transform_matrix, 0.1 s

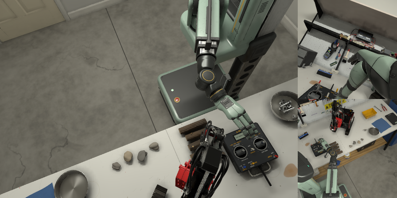R 183 587 1089, -26 69 -68, 2 71 71, 96, tips 15 -12 123, 21 106 124, 4 106 125, -13 107 122. Camera 548 726 1926, -7 -42 -90, -93 35 -9
matrix: -0.965 0.017 -0.263 0.183 -0.175 0.706 0.687 0.587 0.197 0.708 -0.678 1.089; gripper: 0.096; thumb: 0.015 -0.012 0.123; index: 0.021 0.106 0.124; middle: 0.004 0.106 0.125; ring: -0.013 0.107 0.122

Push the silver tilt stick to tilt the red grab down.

matrix: -0.965 0.017 -0.263 0.183 -0.175 0.706 0.686 0.589 0.197 0.708 -0.678 1.088
